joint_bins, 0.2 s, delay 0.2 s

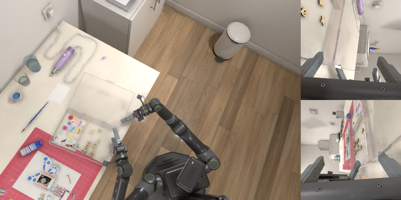R joints 114 -11 37 84 -71 48, 486 312 823, -15 97 -19, 21 -15 -96, 110. L joints 45 134 111 109 -49 -62, 417 387 832, 97 1 -25, 25 -14 96, 109. Torso joints 32. Camera 192 449 2116, 27 -24 -93, -30 -94 15

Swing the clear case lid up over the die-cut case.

126 128 134 135 129 106 255 128 128 128 128 128 128 255 128
